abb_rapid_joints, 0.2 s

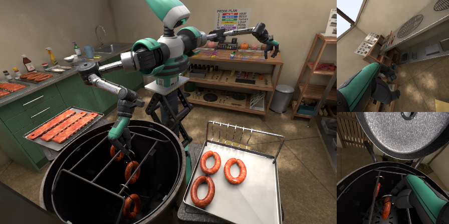R joints 100 129 -104 129 40 -75 109, 258 -602 1076, 36 -3 -93, -9 -100 0, 0, tips 12 43 124, 17 51 125, 6 46 63, -10 43 56, -22 42 51. L joints 86 79 -73 105 47 -92 67, 485 489 1193, 1 19 -98, -66 -74 -15, 31, tips 15 -24 125, 24 -70 125, 7 -70 126, -10 -40 66, -22 -39 60. Torso joints 379. Base. Camera 695 -839 1566, -55 62 -56, 78 63 -6
T_ROB_R: MoveAbsJ [99.6,129.4,-104.3,129.2,40.4,-75.0,109.3], vmax, fine, tool0;
T_ROB_R: g_MoveTo 0.0;
T_ROB_R: Set_thumb [11.7,43.0,124.3];
T_ROB_R: Set_index [16.7,50.5,125.3];
T_ROB_R: Set_middle [6.4,45.6,62.8];
T_ROB_R: Set_ring [-10.1,42.9,56.3];
T_ROB_R: Set_little [-21.7,41.8,51.3];
T_ROB_L: MoveAbsJ [86.0,78.6,-73.4,104.9,46.6,-92.3,66.8], vmax, fine, tool0;
T_ROB_L: g_MoveTo 30.9;
T_ROB_L: Set_thumb [15.3,-23.9,124.5];
T_ROB_L: Set_index [23.8,-70.1,125.4];
T_ROB_L: Set_middle [6.6,-69.6,125.6];
T_ROB_L: Set_ring [-9.6,-40.4,66.0];
T_ROB_L: Set_little [-21.5,-39.3,59.6];
Set_torso [379.0];
Set_base [0.0,0.0,0.0];

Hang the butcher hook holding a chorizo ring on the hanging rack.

T_ROB_R: MoveAbsJ [99.4,127.8,-106.0,128.2,39.3,-73.5,110.3], vmax, fine, tool0;
T_ROB_R: Set_thumb [16.1,55.7,119.9];
T_ROB_R: Set_index [18.7,38.9,120.9];
T_ROB_R: Set_middle [6.4,45.6,62.7];
T_ROB_R: Set_ring [-10.3,43.1,56.0];
T_ROB_R: Set_little [-21.3,41.9,51.3];
T_ROB_L: g_MoveTo 30.6;
T_ROB_L: Set_thumb [15.2,-24.3,124.5];
T_ROB_L: Set_middle [6.6,-69.5,125.7];
T_ROB_L: Set_ring [-9.6,-40.4,66.1];
T_ROB_L: Set_little [-21.4,-39.4,59.6];
Set_base [0.1,0.0,0.0];
